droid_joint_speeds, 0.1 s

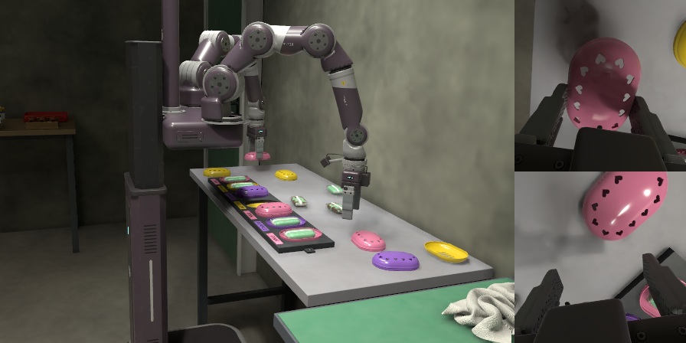R joints 29 40 38 84 0 18 12, 395 -374 79, 0 0 -100, -65 -76 0, 94. L joints 39 44 36 75 0 24 -34, 385 456 78, 0 1 -100, 8 -100 -1, 73. Torso joints 804. Base. Camera -327 -1597 520, 32 92 -23, 94 -33 3

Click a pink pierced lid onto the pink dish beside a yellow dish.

[-0.27, 0.59, -0.46, -0.78, -0.07, 0.63, 1.31, 0.00, 0.36, -0.46, 0.36, 0.61, 0.13, -0.51, -0.60, 0.26, 0.000, 0.000, 0.000, 0.00]
